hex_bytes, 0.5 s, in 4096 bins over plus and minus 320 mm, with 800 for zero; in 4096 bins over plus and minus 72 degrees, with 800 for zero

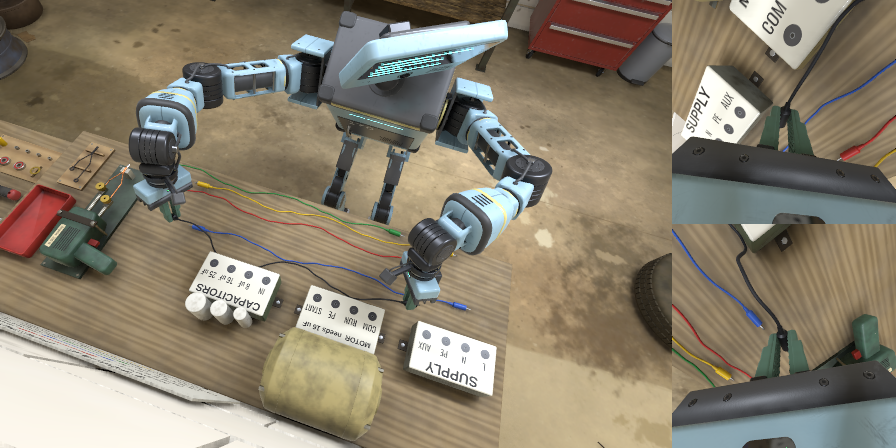R -355 765 422, -12 97 -20, -61 -23 -76, 12. L 226 794 224, 0 95 -30, -13 30 94, 12. Base. Camera 1777, 6 88 47, 100 -7 0

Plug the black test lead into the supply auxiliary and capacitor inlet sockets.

AB271876C6FBAA4A92FFA78F7A570590EA2152DFFF800800800
